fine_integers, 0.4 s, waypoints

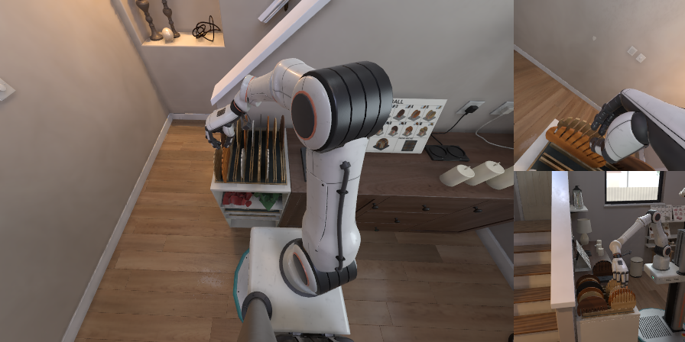R 533 334 219, 0 5 -100, 0 100 5, 13, tips 21 49 176, 34 83 178, 9 83 178, -14 57 94, -30 56 85. Base. Camera 11 160 811, 54 2 -84, 3 -100 0
53344,33384,21918,-65,31386,779,1328,2106,4880,17633,3356,8330,17820,890,8346,17790,-1372,5743,9387,-2989,5581,8491,0,0,0

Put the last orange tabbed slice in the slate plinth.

53375,32949,18063,-1,31385,781,1354,2099,4890,17632,3361,8404,17751,889,8416,17820,-1376,5748,9376,-2959,5582,8509,2,-1,0
